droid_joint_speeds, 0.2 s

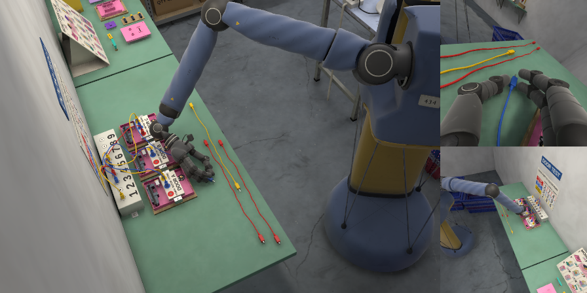R joints 45 110 -110 86 37 76 132, 290 -812 23, 47 78 -40, 86 -30 42, 14, tips 0 -18 176, 15 19 178, -15 18 178. Torso joints 608. Base. Camera 1211 -521 1375, -61 -15 -78, -14 99 -8

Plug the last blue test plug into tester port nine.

[0.00, 0.00, 0.00, 0.00, 0.00, 0.00, 0.00, 0.94, 0.000, 0.043, -0.019, 0.000, 0.019, 0.000, 0.000, -0.054, -0.026, 0.000, 0.000, 0.000, 0.00]
